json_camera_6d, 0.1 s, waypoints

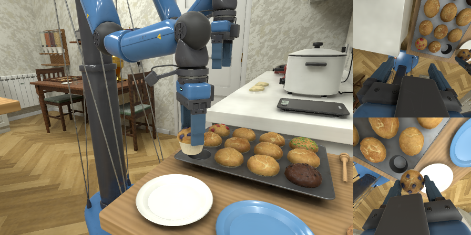R 36 38 498, 2 95 31, 26 29 -92, 62. L 145 -172 679, 2 95 31, -47 28 -84, 94. Base. Camera 299, -2 -95 -31
{"right": {"position": [0.036, 0.038, 0.498], "rotation": [0.966, -0.096, 0.242, 0.259, 0.294, -0.920], "gripper": 0.062}, "left": {"position": [0.145, -0.172, 0.679], "rotation": [0.884, 0.130, -0.449, -0.467, 0.279, -0.839], "gripper": 0.094}, "base": [0.000, 0.000, 0.000]}

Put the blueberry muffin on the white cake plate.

{"right": {"position": [0.007, 0.060, 0.438], "rotation": [0.965, -0.096, 0.244, 0.261, 0.292, -0.920], "gripper": 0.059}, "left": {"position": [0.144, -0.171, 0.678], "rotation": [0.884, 0.130, -0.449, -0.467, 0.280, -0.838], "gripper": 0.094}, "base": [0.000, 0.000, 0.000]}
